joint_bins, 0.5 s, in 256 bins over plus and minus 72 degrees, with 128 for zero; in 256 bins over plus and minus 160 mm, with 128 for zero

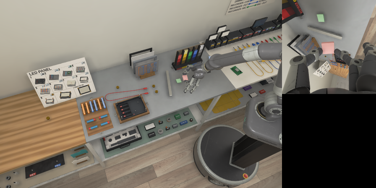R joints -1 13 -14 126 -126 -15 2, 616 -81 210, 55 1 -83, -46 84 -30, 36, tips 0 -33 176, 30 109 168, 0 27 178, -30 110 168. Torso joints 795. Base. Camera 571 852 1334, 22 -50 -84, -92 -40 0

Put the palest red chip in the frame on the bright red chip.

153 116 150 137 197 135 60 35 128 128 128 128 128 128 128 128 128 128 128 128 128 128 128 128
